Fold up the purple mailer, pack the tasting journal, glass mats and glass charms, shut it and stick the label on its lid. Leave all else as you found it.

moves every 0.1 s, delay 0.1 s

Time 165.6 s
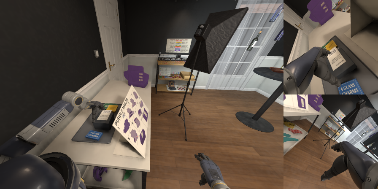C533 R578653301508593537519463591096t515488623i521606624m504606626r488606622l472604602e585629182 L427620366500600500480500402096t515512623i521394624m504394625r487393622l472396602e387589273 E523532

L495502460500503500500e498510463
L496504471e505523475
L496505476499502500500e520550488
L496508476e534567495
L495517475e549572497
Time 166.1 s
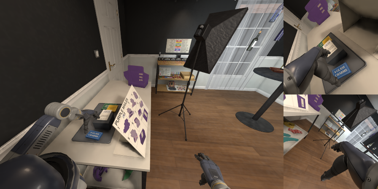C533 R578653301508593537519463591096t515488623i521606624m504606626r488606622l472604602e585629182 L424622350500600501476501403096t515512623i521394624m504394625r487393622l472396602e394609260 E523532

L494526474e560568496
L496522480e548546497
L499511490e522518500
hold
hold
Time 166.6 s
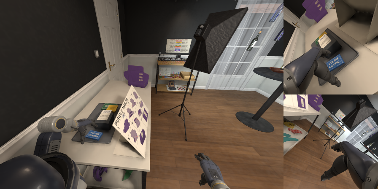C533 R578653301508593537519463591096t515488623i521606624m504606626r488606622l472604602e585629182 L422631342500600500476500403096t515512623i521394624m504394625r487393622l472396602e413629259 E523532

L501502500
L505515503500496500500e520514502
L509528507500491500500e539525503
L510530508500492500500e542523502
L507526506500494500500e535517500
